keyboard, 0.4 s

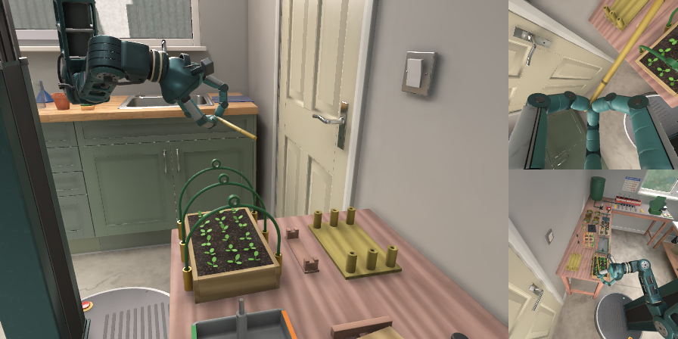R -82 160 721, 57 77 28, -70 63 -34, 2, tips 0 -15 136, 6 4 136, -6 3 137. Camera 374, 0 35 94, 100 0 0

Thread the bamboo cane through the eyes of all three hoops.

> a33 f33 w55 i6 e7 l12 x2
